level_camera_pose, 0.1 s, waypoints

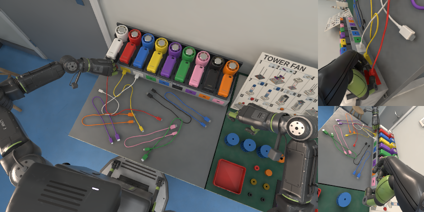R 294 730 171, 0 100 1, -80 -1 60, 26, tips 16 19 106, 16 75 108, 6 44 74, -10 40 66, -21 39 60. L -227 917 510, 25 73 64, -92 -2 39, 5, tips 18 -32 106, 18 -60 107, 7 -45 63, -10 -43 56, -22 -43 50. Base. Camera 951, 1 95 32, 100 -1 0
R574682293500600501420499560026t500500500i500500500m500500500r500500500l500500500 L443729378525573564408498539005t500500500i500500500m500500500r500500500l500500500 B500500500

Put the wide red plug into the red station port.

R574683293500600501420500560026m500500499 L443730378532572561408509539000t500484491i503516490m500501501l500501501
